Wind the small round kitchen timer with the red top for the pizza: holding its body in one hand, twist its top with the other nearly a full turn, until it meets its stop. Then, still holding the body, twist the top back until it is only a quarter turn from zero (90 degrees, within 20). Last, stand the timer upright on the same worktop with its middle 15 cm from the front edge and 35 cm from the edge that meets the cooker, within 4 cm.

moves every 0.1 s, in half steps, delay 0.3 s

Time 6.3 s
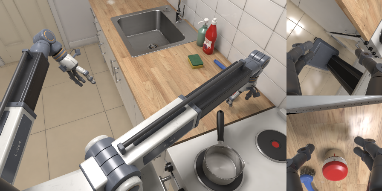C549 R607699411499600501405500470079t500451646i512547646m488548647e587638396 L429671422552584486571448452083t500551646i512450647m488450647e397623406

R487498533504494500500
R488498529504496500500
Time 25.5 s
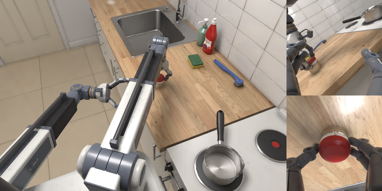C549 R515700452501599513401500511054t500464645i512534646m488535646e506639420 L475687416599497490493556418110t500564646i512437646m488437647e411681399

R501492497t500493500i500509500m500508500
R499486498t500485500i500516500m500515500
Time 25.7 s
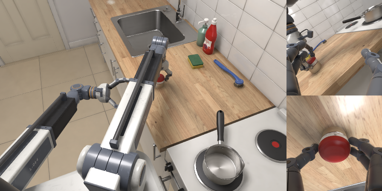C549 R515700452501599513401500511058t500461645i512536646m488537646e506639420 L475687416599497490493556418110t500564646i512437646m488437647e411681399

R499478496t500480500i500521500m500520500
R498462494m500515500
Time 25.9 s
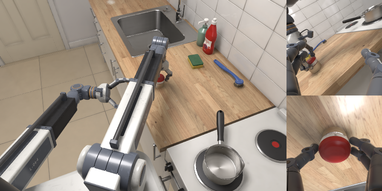C549 R515700452501599513401500511062t500460645i512538646m488539646e506639420 L475687416599497490493556418110t500564646i512437646m488437647e411681399

R499446492
R499426492i500503500
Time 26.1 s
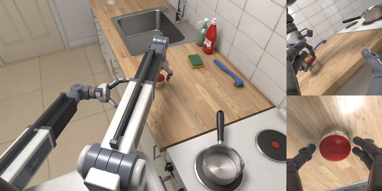C549 R515699452501599514401500511074t500454645i512544646m488545647e506638420 L475687416599497490493556418110t500564646i512437646m488437647e411681399

R498412490
R498412490
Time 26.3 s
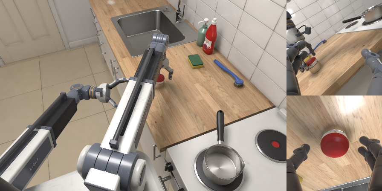C549 R515695452501599514401500511101t500440646i512559647m488558647e506636420 L475687416599497490493556418110t500564646i512437646m488437647e411681399

R499424492
R500446494
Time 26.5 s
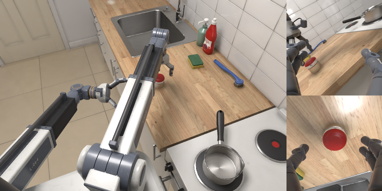C549 R515689451501599514401500511103t500439645i512560646m488559647e506630419 L475687416599497490493556418110t500564646i512437646m488437647e411681399

R499466496
R499484496
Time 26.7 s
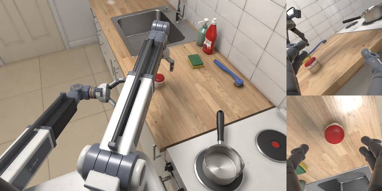C549 R515678450501599514401500511104t500439645i512560647m488560647e506623418 L475687416599497490493556418110t500564646i512437646m488437647e411681399

R499492498
hold
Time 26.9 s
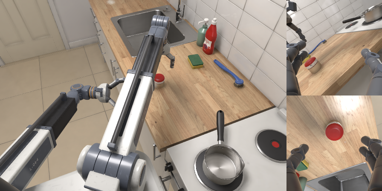C549 R515674450501599514401500511104t500439645i512560647m488560647e506618418 L475687416599497490493556418110t500564646i512437646m488437647e411681399

hold
hold
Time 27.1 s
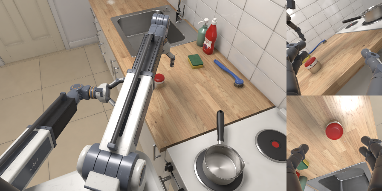C549 R515673450501599514401500511104t500439645i512560647m488560647e506617418 L475687416599497490493556418110t500564646i512437646m488437647e411681399

hold
R499498496
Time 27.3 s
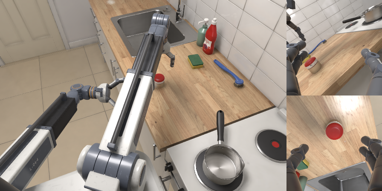C549 R515673450501599514401500511104t500439645i512560647m488560647e506617418 L475687416599497490493556418110t500564646i512437646m488437647e411681399

hold
hold
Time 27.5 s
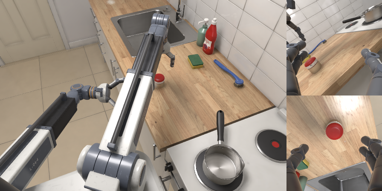C549 R515673450501599514401500511104t500439645i512560647m488560647e506617418 L475687416599497490493556418110t500564646i512437646m488437647e411681399

hold
hold
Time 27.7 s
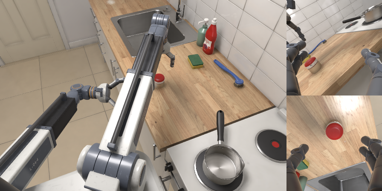C549 R515673450501599513401500511104t500439645i512560647m488560647e506617418 L475687416599497490493556418110t500564646i512437646m488437647e411681399

hold
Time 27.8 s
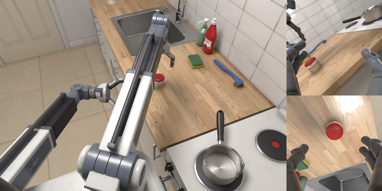C549 R515673450501599513401500511104t500439645i512560647m488560647e506617418 L475687416599497490493556418110t500564646i512437646m488437647e411681399

hold
hold
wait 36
done
